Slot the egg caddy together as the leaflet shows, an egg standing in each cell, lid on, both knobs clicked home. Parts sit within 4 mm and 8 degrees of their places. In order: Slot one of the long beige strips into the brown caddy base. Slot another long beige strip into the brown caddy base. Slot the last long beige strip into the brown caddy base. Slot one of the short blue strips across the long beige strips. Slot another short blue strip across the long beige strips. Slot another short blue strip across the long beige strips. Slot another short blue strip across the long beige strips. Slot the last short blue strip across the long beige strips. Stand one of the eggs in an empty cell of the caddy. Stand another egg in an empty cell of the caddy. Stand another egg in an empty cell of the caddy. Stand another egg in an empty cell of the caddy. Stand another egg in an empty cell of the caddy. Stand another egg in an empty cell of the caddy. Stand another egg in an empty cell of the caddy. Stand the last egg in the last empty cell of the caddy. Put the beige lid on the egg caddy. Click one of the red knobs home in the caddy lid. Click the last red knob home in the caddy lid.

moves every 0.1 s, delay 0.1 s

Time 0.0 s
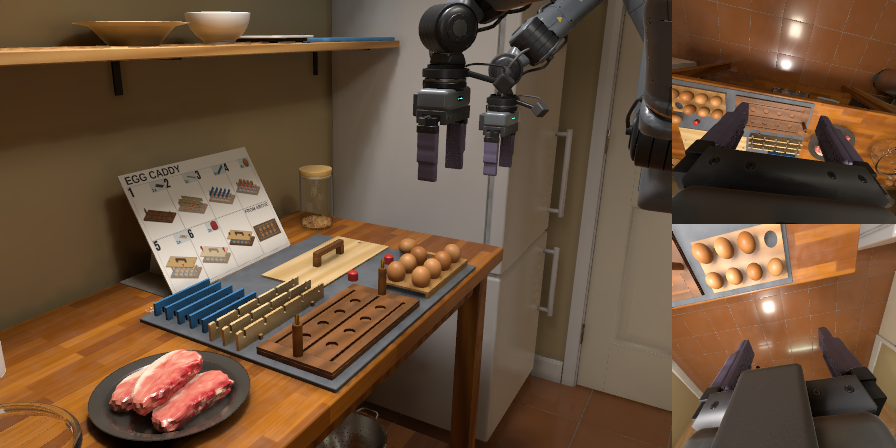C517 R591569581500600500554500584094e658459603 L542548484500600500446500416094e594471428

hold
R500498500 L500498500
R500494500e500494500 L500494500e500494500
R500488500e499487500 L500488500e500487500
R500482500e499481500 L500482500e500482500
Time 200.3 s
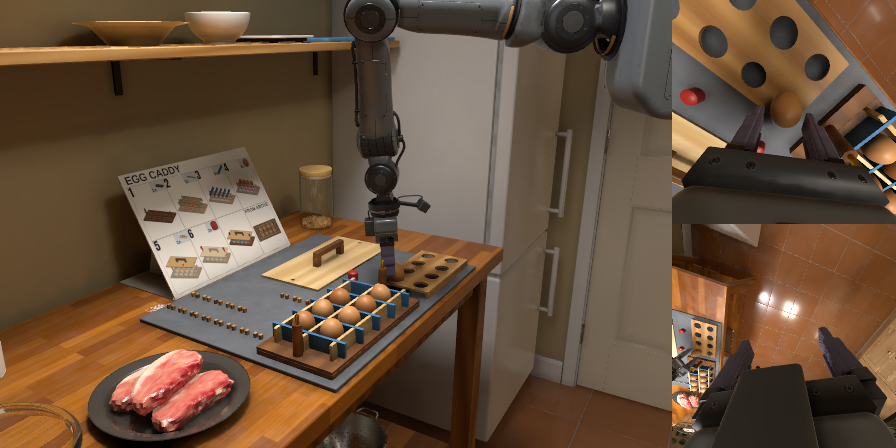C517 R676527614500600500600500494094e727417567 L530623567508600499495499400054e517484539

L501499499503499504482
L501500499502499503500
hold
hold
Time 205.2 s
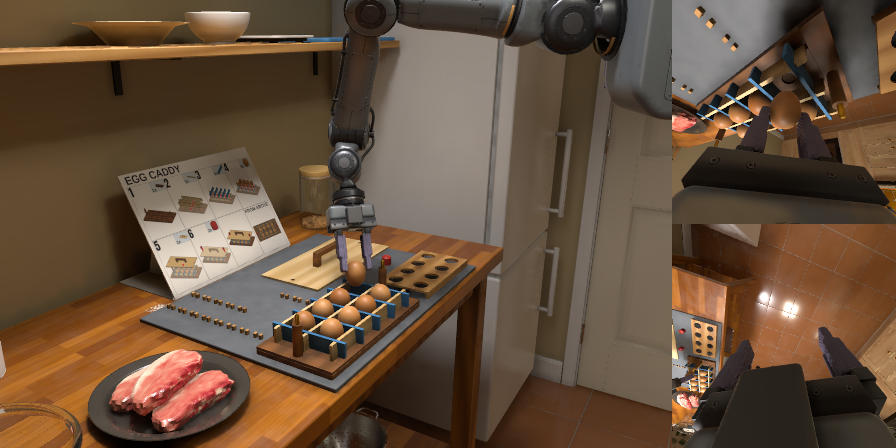C517 R676527614500600500600500494094e727417567 L511610536510588454598500520040e518481539

L501520500499500499500
L499516500
L499512500
L500509500500500500510
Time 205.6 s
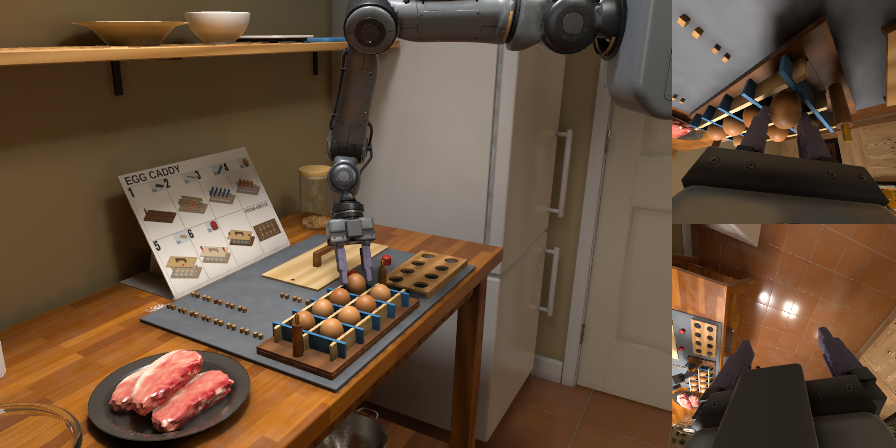C517 R676527614500600500600500494094e727417567 L511618536511588453598499521040e517490539

L500504500500500501504
hold
L500501500501500500500
hold
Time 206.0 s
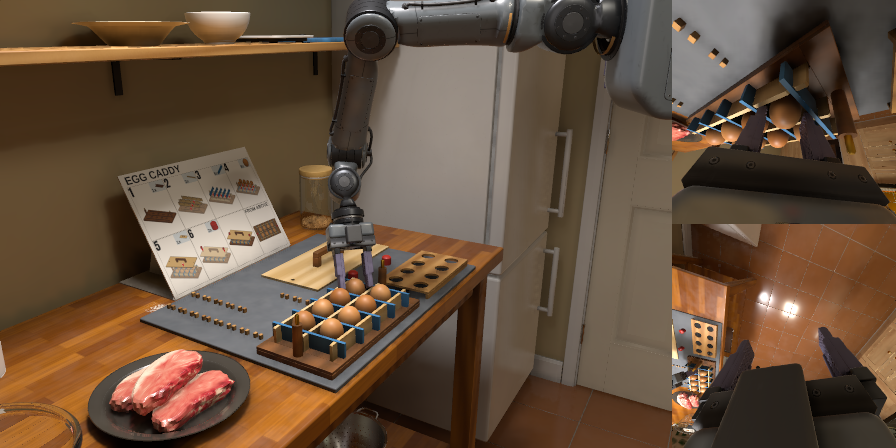C517 R676527614500600500600500494094e727417567 L510620536510588453598500521044e517492539

hold
hold
hold
L500486500
L500472501500500500496
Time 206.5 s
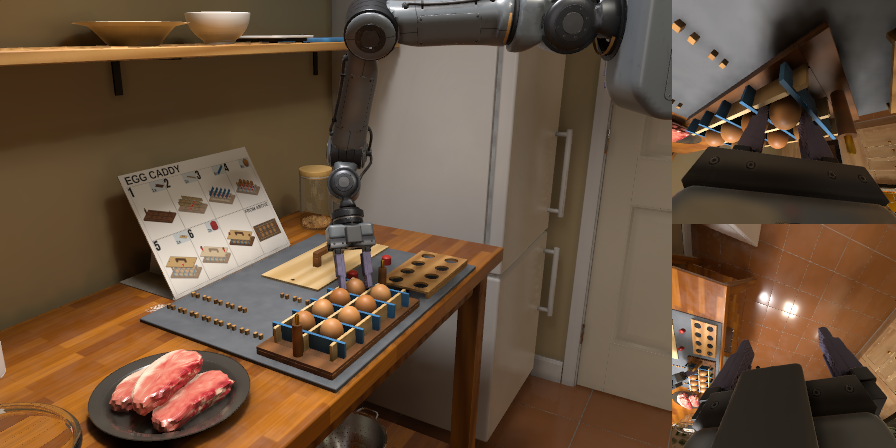C517 R676527614500600500600500494094e727417567 L511620536510588454598499521044e517490539

L497461509501502500500
L496460518503505499500
L492475534507510498500
L489495548510515498500
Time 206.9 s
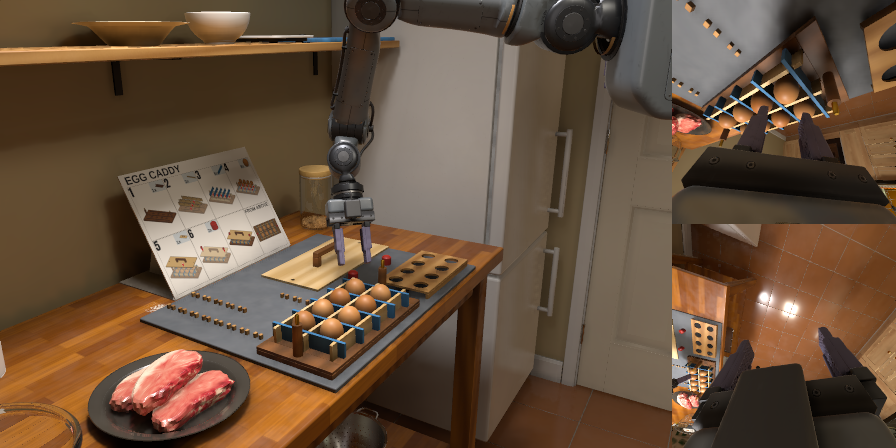C517 R676527614500600500600500494094e727417567 L509604542508590456599498515041e518476539

L489508554511518498500
L488512555512519498500
L488513555512518498500
L489513555512518498500
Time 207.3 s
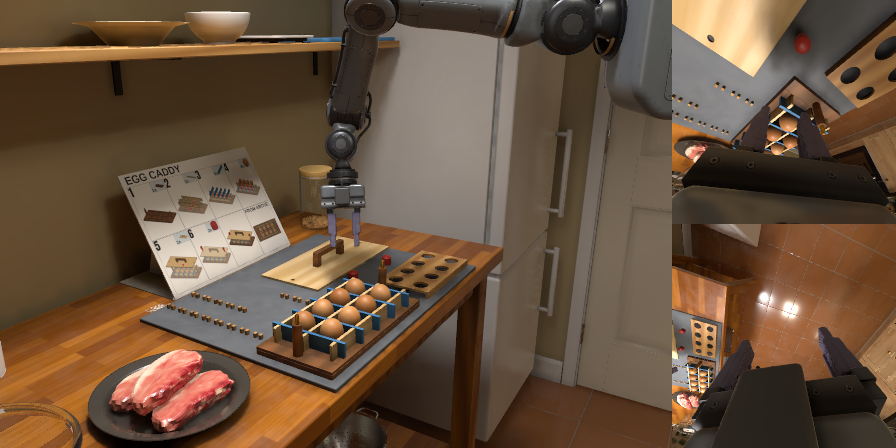C517 R676527614500600500600500494094e727417567 L504607565501596471599495487040e517485540

L489513554512518498500
L489512552512517498500
L490511547511515499500
L492510542510514499500
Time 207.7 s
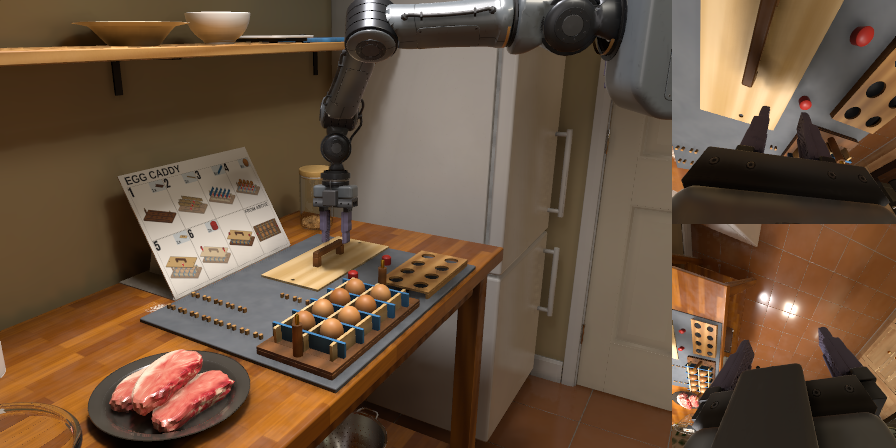C517 R676527614500600500600500494094e727417567 L499612586500599486593495464040e518495542

L493510535508512499500
L494509529506509499500
L496509520504505500500
L497508513502502500500
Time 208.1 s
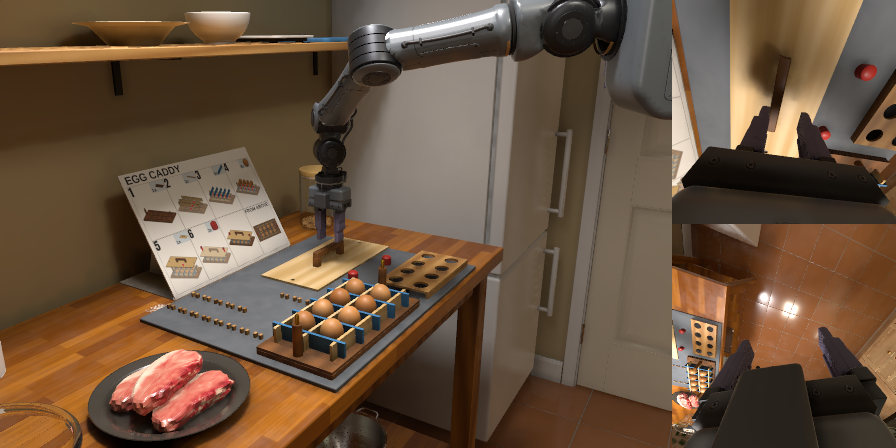C517 R676527614500600500600500494094e727417567 L496616602500600498585499447040e519506545

L499505506501501500500
hold
hold
hold
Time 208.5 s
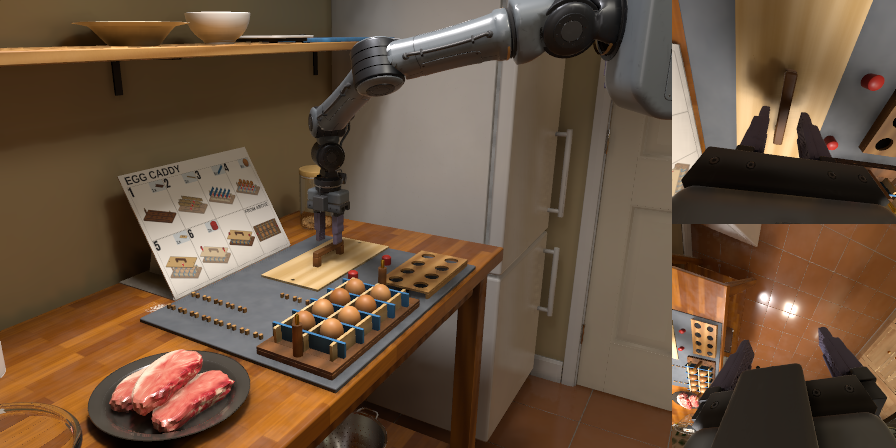C517 R676527614500600500600500494094e727417567 L496618605500600500584500445040e521510547

L500507500
L500514500
L501518500e504510507
L500517501500500501460
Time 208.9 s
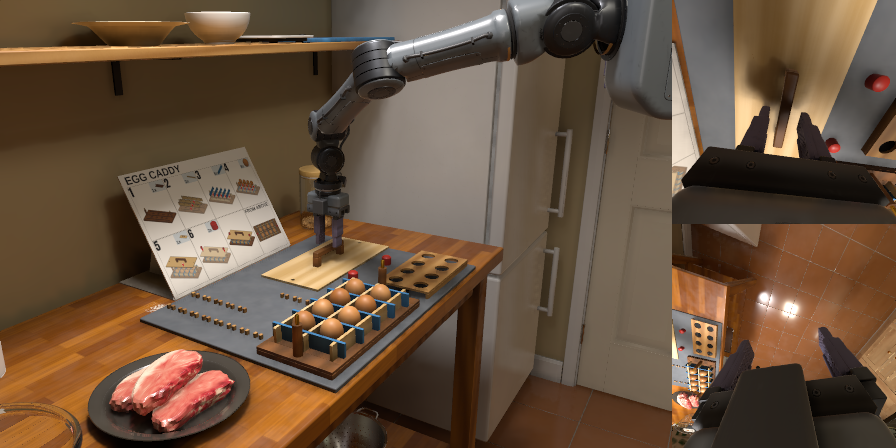C517 R676527614500600500600500494094e727417567 L496622605500600500584500446040e522513549

L499512501
L500507500500500500500
hold
hold
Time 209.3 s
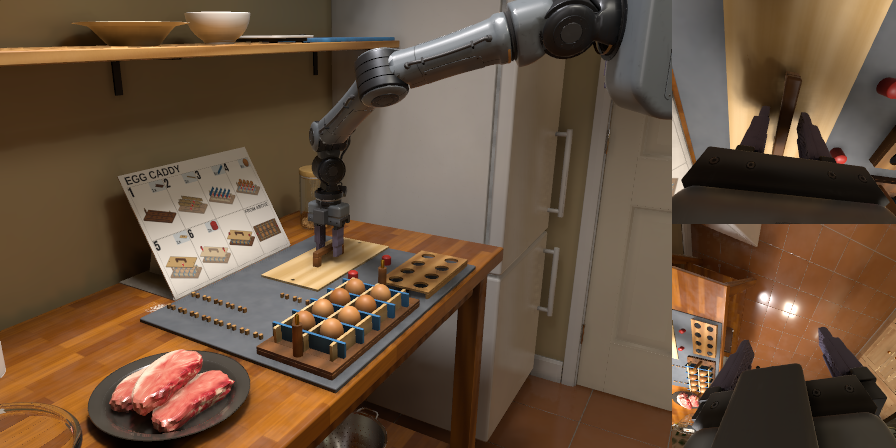C517 R676527614500600500600500494094e727417567 L495627605500600500584501445039e523516550

L500500499
hold
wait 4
L499500499
hold
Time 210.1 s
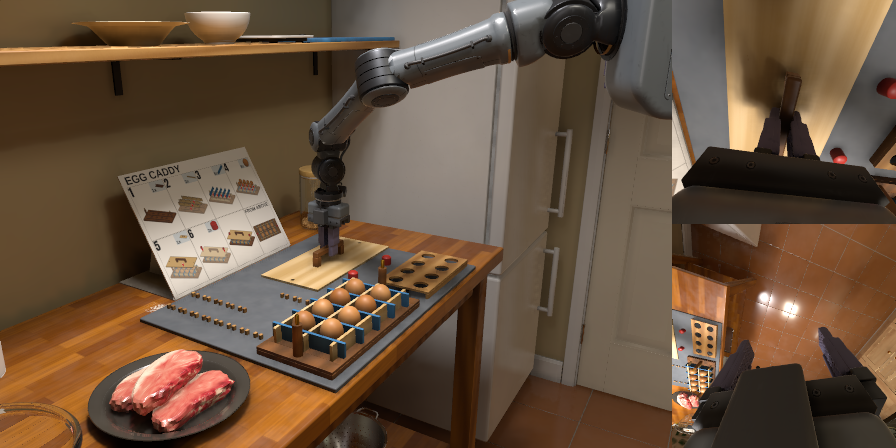C517 R676527614500600500600500494094e727417567 L495627605500600500584500446015e523515550

hold
L500488499
L500474499
L499460499
L500453494
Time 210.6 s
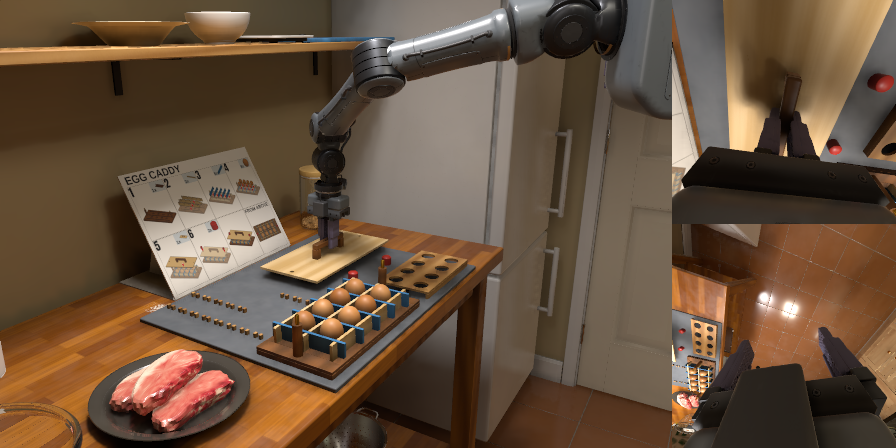C517 R676527614500600500600500494094e727417567 L495620604499600500584501446015e521511548

L501455483
L502462471
L504477459
L505489452
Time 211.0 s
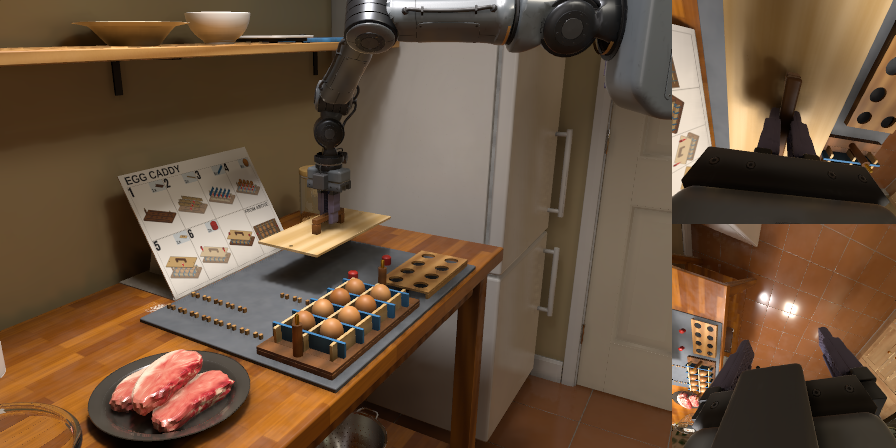C517 R676527614500600500600500494094e727417567 L496602595499600501584501445015e517489541

L506495448
L505496448
L504496448
L505497448
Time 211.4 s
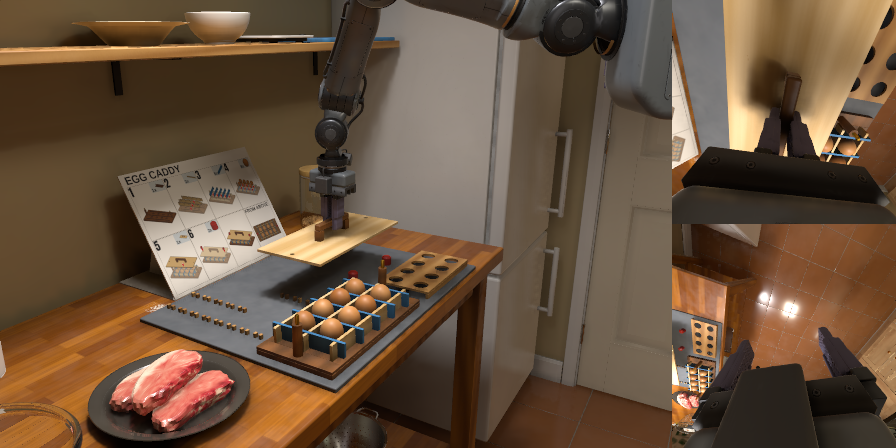C517 R676527614500600500600500494094e727417567 L499600570500600501584501445015e520466534

L505497448e506481487
L504497449
L504497449
L504497449
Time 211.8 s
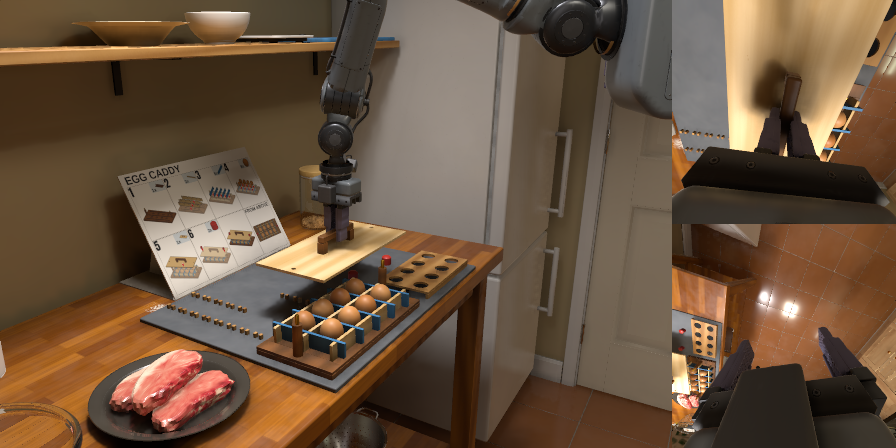C517 R676527614500600500600500494094e727417567 L501599547500600501584501445015e523458529

L505497450
L504497452
L504497458
L503498463
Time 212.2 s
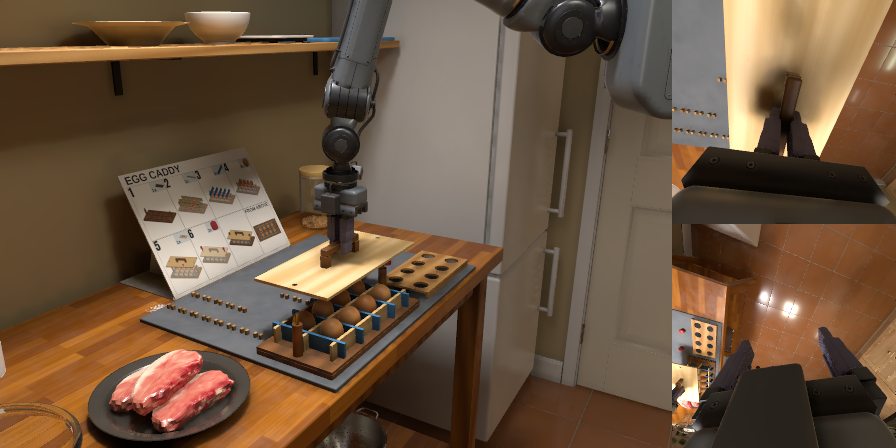C517 R676527614500600500600500494094e727417567 L503598529500600501584501445015e524455527

L503500468e500501493
L502502474
L501505484
L501507492
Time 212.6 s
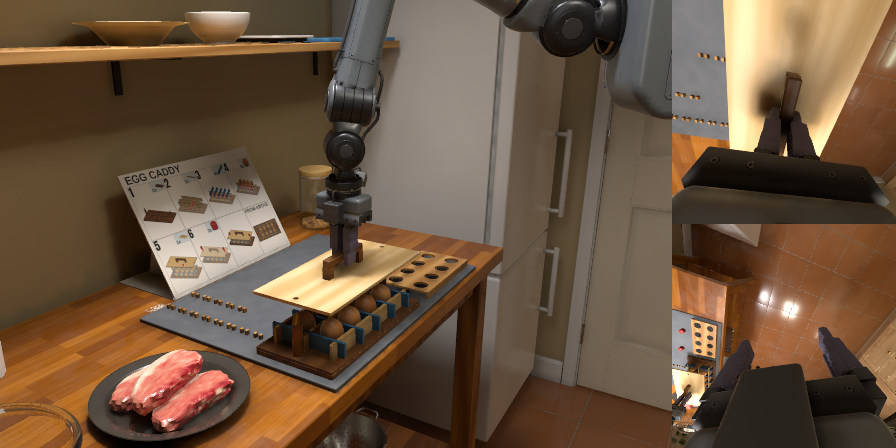C517 R676527614500600500600500494094e727417567 L504599516500600500584500446015e525455525

L500505497
hold
hold
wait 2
L501503500
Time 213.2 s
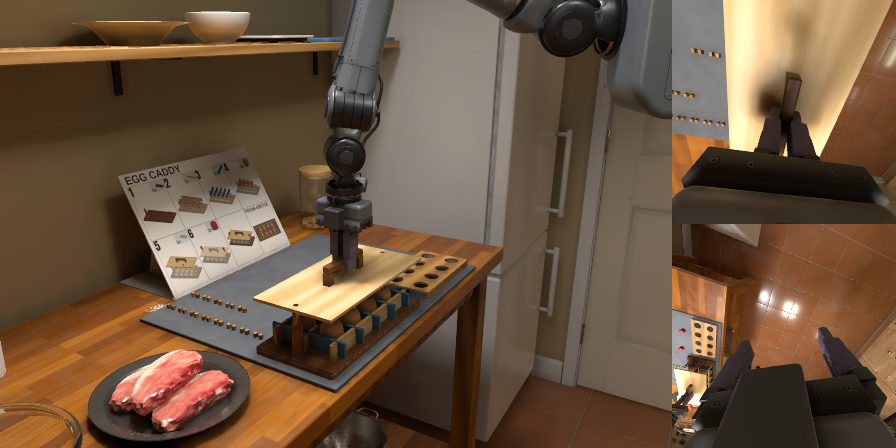C517 R676527614500600500600500494094e727417567 L504601515500600500584500445015e524458525

L501507501
L500508501
L499507500
L500507500
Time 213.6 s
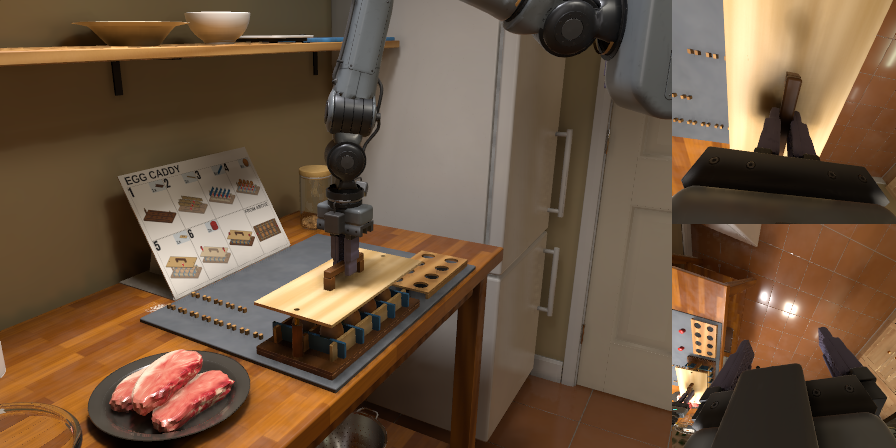C517 R676527614500600500600500494094e727417567 L504603515500600500584501445015e522461526

L501508500
L500509500
L500509500
L499505500
